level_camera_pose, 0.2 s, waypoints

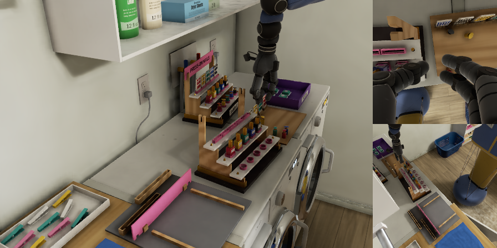R 263 529 1227, -1 99 11, 66 -8 75, 19, tips 0 -21 176, 15 20 178, -15 20 178. Camera 720, -2 46 89, 100 4 0
R566632557499599511566492575019t500500500i500500500m500500500

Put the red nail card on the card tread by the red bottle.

R570634573502599516585490552018t500501500m500499499
